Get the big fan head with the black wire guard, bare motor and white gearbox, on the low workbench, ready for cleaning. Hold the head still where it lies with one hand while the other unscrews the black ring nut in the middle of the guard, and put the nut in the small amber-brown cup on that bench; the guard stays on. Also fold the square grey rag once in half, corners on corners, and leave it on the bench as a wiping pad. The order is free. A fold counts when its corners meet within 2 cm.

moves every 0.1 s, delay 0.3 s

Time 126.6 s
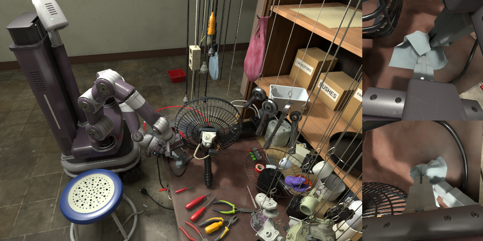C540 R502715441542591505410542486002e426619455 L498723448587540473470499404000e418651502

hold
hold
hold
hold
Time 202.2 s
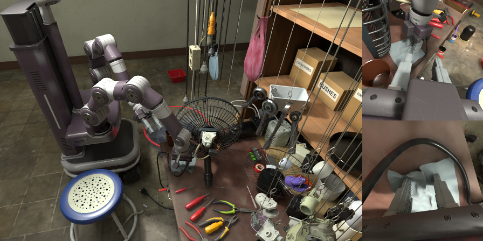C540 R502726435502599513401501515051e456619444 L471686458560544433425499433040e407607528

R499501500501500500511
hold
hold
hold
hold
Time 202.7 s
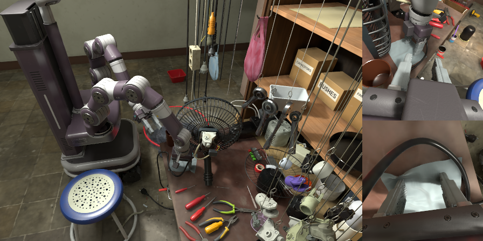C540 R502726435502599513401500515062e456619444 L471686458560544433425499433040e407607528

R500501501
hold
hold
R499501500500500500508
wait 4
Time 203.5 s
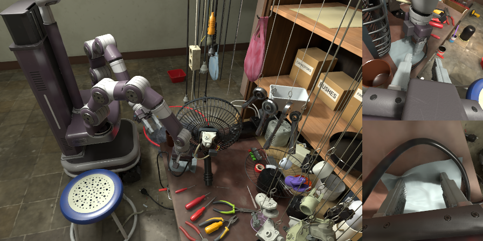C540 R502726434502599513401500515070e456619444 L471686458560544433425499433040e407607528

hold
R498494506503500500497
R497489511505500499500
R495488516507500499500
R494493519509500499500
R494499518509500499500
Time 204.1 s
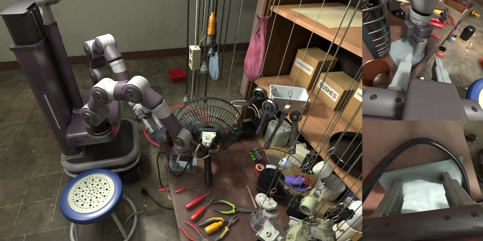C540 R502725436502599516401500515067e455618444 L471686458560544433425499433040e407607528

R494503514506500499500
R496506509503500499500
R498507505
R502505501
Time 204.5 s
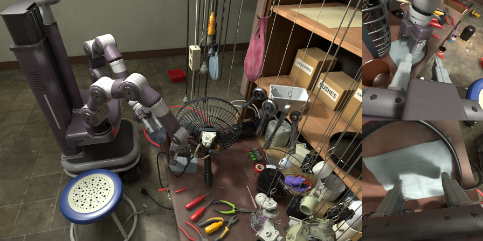C540 R499724443504596527401500515067e454617444 L471686458560544433425499433040e406607528

R505501500
R507500499
R507500499
R507500499
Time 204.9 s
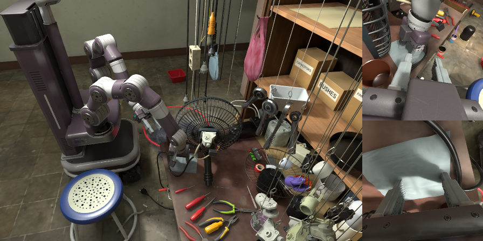C540 R500726445505596528401500515067e455618444 L471686458560544433425499433040e406607528

R507499499
R503494500
R498490501500500500490
R490490501500500500478
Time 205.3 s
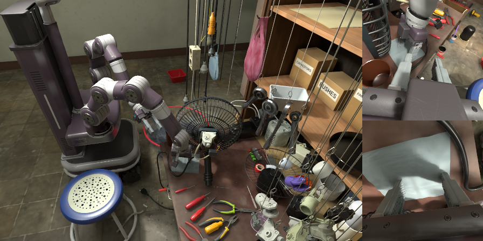C540 R503726444505596528401500515067e457620444 L471686458560544433425499433040e406607528

R484495501500500500460
R481498501500500500474
R481500501
R487500501
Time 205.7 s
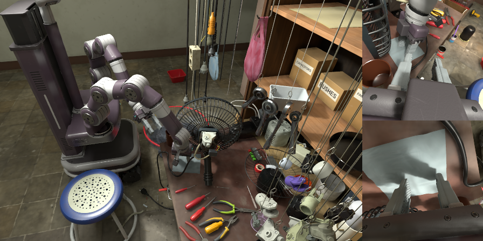C540 R501723444504596528401500515031e454617444 L471686458560544433425499433040e406607528

hold
hold
hold
R500502500
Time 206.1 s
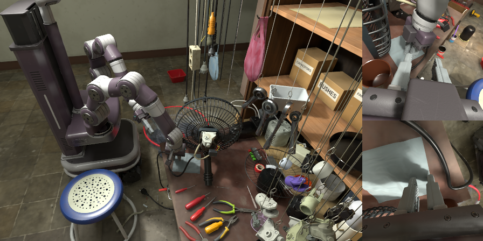C540 R494723445505596528401500515019e451615444 L471686458560544433425499433040e407607528

R500505500
R499506500
R499505500
R500503500
R500501500
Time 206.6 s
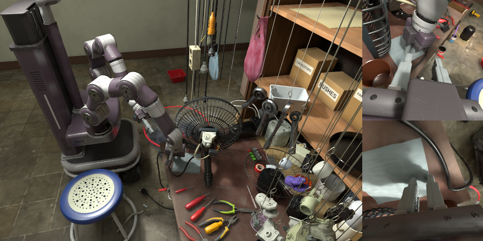C540 R494725445504596528401500515019e452616444 L471686458560544433425499433040e406607528

R500501500500500500496
hold
hold
hold
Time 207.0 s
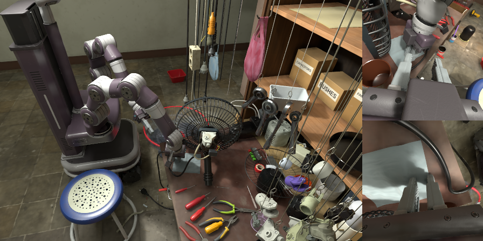C540 R494726445504596528401500515019e453616444 L471686458560544433425499433040e407607528

R499501500500500500496
hold
hold
R499501501500500500494
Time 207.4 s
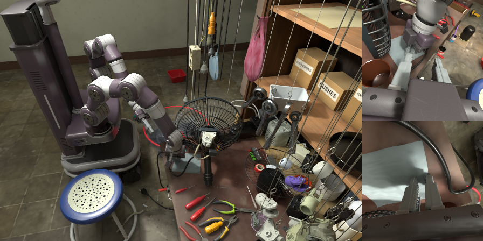C540 R495726444504596528401500515011e453616444 L471686458560544433425499433040e407607528

R499501501500500500494
hold
hold
hold
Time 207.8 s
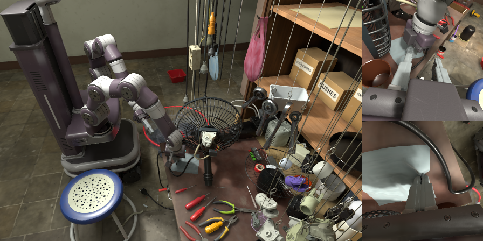C540 R494726444505596528401500515002e452616444 L471686458560544433425499433040e407607528

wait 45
R499500501
R499496501
R499492501
R499487500
R499484500
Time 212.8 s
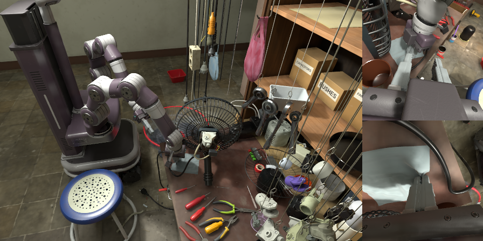C540 R494725445504596528401500515002e452616444 L471686458560544433425499433040e406607528

R498483501
R498485501
R499490500
hold
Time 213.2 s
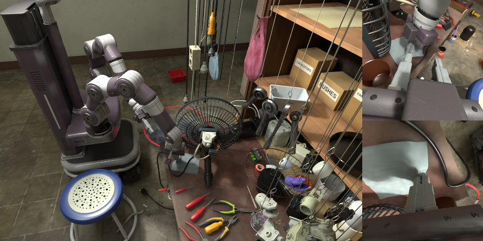C540 R494720445504596528401500515002e450612445 L471686458560544433425499433040e406607528

hold
hold
hold
hold
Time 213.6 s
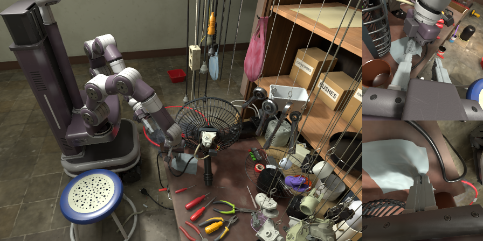C540 R494718445504596529401500515002e449611445 L471686458560544433425499433040e406607528

hold
R501504502
R503509503
R504512502
R504511501
R504511501
R504510500500500500518
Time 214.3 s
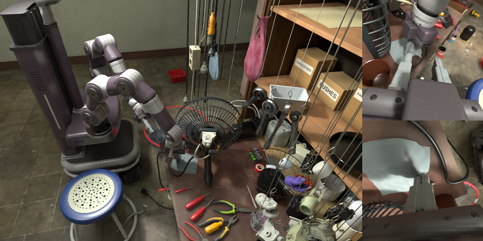C540 R495721445504596529401500515002e451614445 L471686458560544433425499433040e406607528

R502506500
R500502500
hold
R500498500
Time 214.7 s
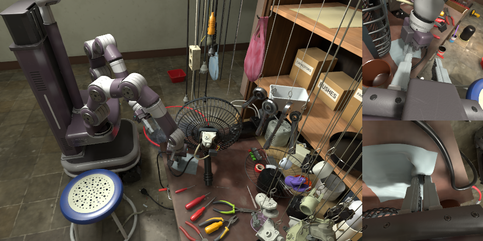C540 R496725445504596529401499515020e453617444 L471686458560544433425499433040e406607528

R499494500
R499490499
R499487496499500499500
R498488492
R497492488499500500500
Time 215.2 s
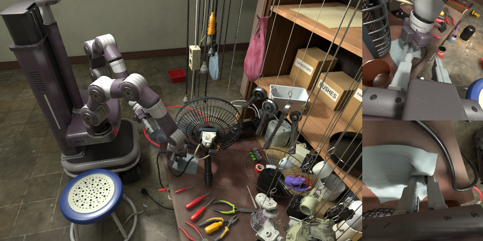C540 R496724445504596529401500515020e453616444 L471686458560544433425499433040e406607528

R497496484498500501500
R497499482
R497499484498500500500
R498499490
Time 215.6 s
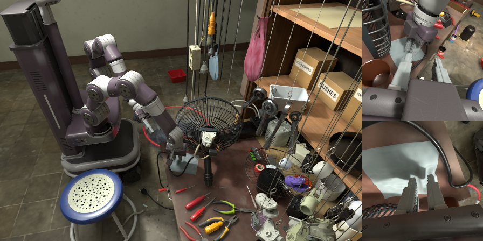C540 R496721441505596527401500515020e451614443 L471686458560544433425499433040e406607528

hold
hold
hold
R500503503498504500510
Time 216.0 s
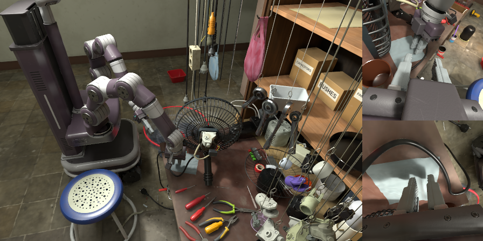C540 R495721435504597525401500515020e450614441 L471686458560544433425499433040e406607528

R500507505497508501500
R500509506497508501500
R500509504498506500500
R500508502498503500500
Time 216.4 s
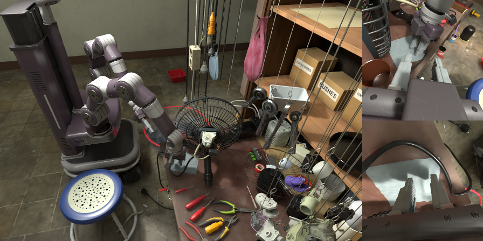C540 R495722436505597523402500520030e451614442 L471686458560544433425499433040e406607528

R500506501
R503503500499499500500
R505500498499497500500
R506500497500495500500
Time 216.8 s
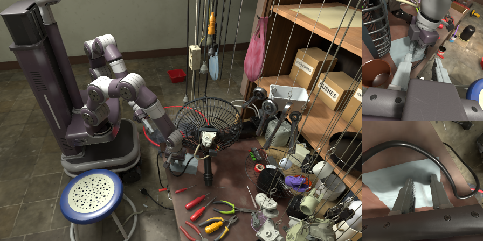C540 R495726438505598520403500526030e452616443 L471686458560544433425499433040e406607528

R507500497500494500500
R507500498500494500500
R507500498500495500500
R507500497500495500500
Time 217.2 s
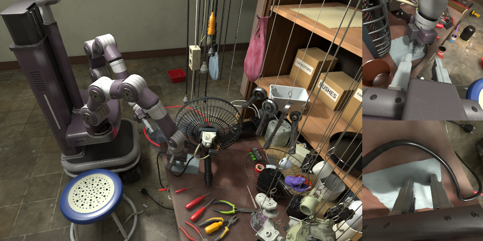C540 R498726436504598520402500520030e454618442 L471686458560544433425499433040e407607528

R506499497500495500500
R503495498
R499491499500498499490
R495490497501499499500
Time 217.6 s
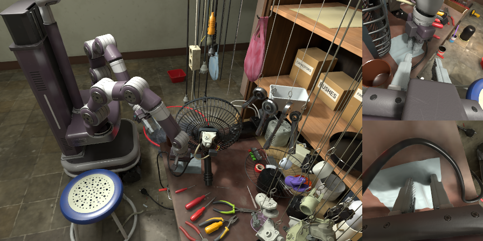C540 R501726435502598520401500512030e456620442 L471686458560544433425499433040e406607528

R491493495503499500500
R488496494504499500500
R488498493504499500500
R492499495
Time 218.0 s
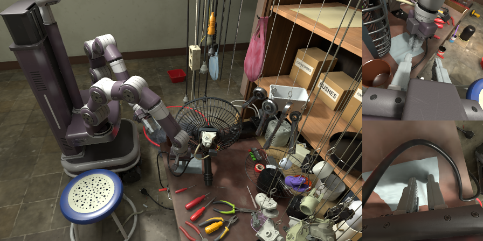C540 R499723434503598522401500510020e454618441 L471686458560544433425499433040e406607528

hold
R499499500
hold
hold
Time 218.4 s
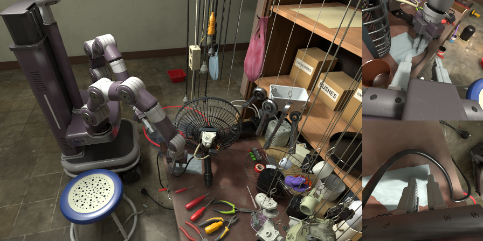C540 R496723432502597525400500509020e452617439 L471686458560544433425499433040e406607528

hold
L503511499501493501495
L506523498502486502493
L506528497503482503500
L505528498503482503500
R499502500501500499500 L506527498503482503500
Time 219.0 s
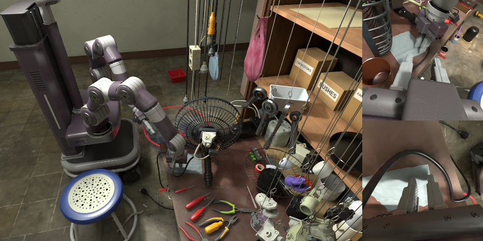C540 R496723432502597525400500509020e452617439 L473691458565546439432499426033e407610524

R498505499503499499500 L507527499503482503496
R498506499504499500500 L509525498502482503500
R498506499503499500500 L511524498502482503500
R499503500502499500500 L515521497502482503500
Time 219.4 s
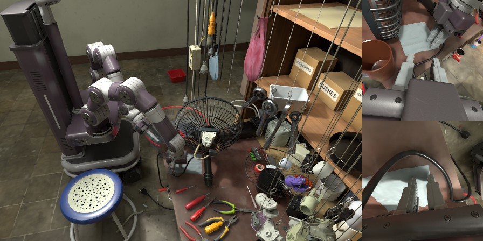C540 R495724432503596527400500509020e452618438 L476703457576551460454500411029e409617513

R499501500501500500497 L518519496501482503496
R499501500501500500505 L522517496500482502500
R499500501500500500490 L524515497500483501500
R499501501500500500496 L524512497500486501500
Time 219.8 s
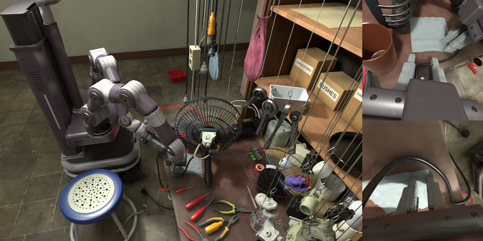C540 R495726431503595530400500508019e453620436 L483713455581556482479500402025e412627502

R499501501500500501495 L521509498500489500496
R499500501501500501495 L518507500500491500500
L515506500500493500500
R500501501500500500495 L509502500
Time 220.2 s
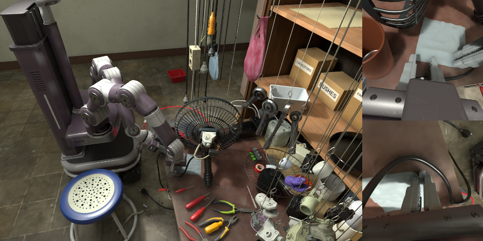C540 R495726431503595530400501508003e453620436 L493718454582557500500500400021e417638496

hold
hold
L500499500
hold
